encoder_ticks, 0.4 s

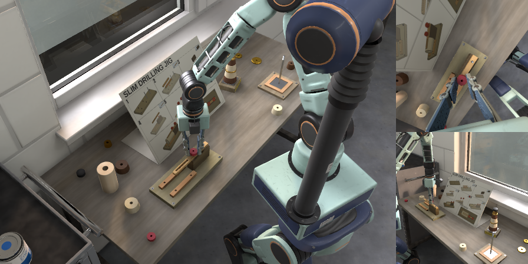R joints 4 35 49 126 -44 38 -80, 331 233 112, 0 0 -100, -39 -92 0, 26. Torso joints 343. Base. Camera -426 661 1135, 59 -35 -73, -51 -86 0
2094,2441,2606,3484,1548,2482,1135,26,343,0,0,2048

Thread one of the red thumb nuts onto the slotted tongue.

1987,2394,2469,3485,1665,2427,1629,16,343,0,0,2048
